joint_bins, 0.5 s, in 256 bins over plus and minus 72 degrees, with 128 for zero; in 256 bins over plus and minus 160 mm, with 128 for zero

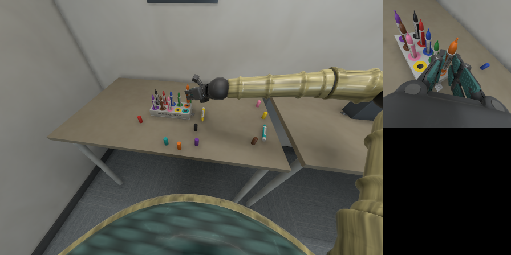R joints 109 35 73 120 -134 -39 68, 741 108 137, 61 60 -52, 71 -71 1, 17. Torso joints 448. Base. Camera 130 11 518, 68 10 -72, 14 -99 0

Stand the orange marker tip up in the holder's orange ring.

126 127 129 127 125 128 130 0 128 128 128 128
